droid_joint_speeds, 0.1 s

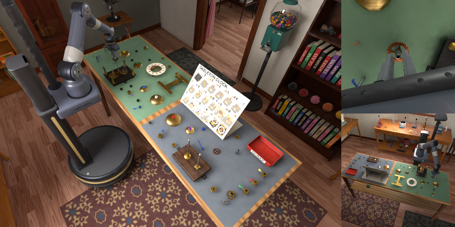R joints -36 52 79 1 48 13, 465 315 67, 0 0 -100, 39 -92 0, 20. Torso joints 577. Base. Camera -62 -1179 1099, 38 52 -77, 80 -60 -1

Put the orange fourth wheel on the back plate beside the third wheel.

[0.00, 0.01, 0.01, 0.00, -0.02, 0.00, 0.82, 0.000, 0.000, 0.000, 0.00]
